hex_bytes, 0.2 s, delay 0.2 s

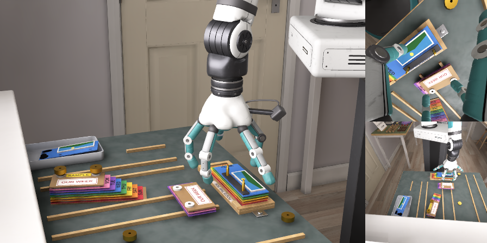R 83 426 923, 0 100 0, -94 0 -34, 109, tips 0 -65 147, 113 -37 129, 36 49 147, -36 49 147, -113 -37 129. Base. Camera 1264, 0 34 94, 100 0 0

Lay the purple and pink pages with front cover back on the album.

7F28918308008008008148008458008008008007CD7BB8018367BC801800800800800800800
